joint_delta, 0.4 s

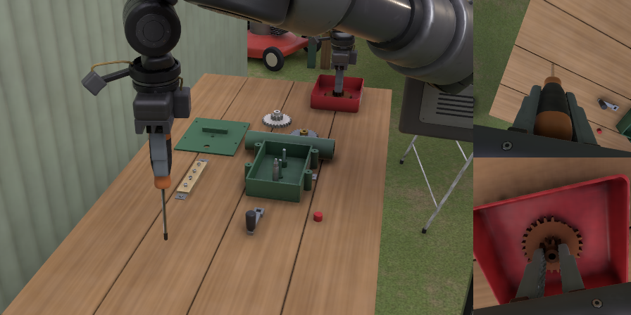R joints 91 81 -122 102 -59 -6 -75, 349 -571 44, 0 0 -100, 8 -100 0, 18. L joints 131 53 -128 117 -76 19 -14, 451 390 293, 0 0 -100, 30 -95 0, 29. Torso joints 802. Base. Camera 98 1060 721, 29 -82 -49, -94 -33 -1

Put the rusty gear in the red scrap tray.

R492495498494512501498514 L500499500499500501500472
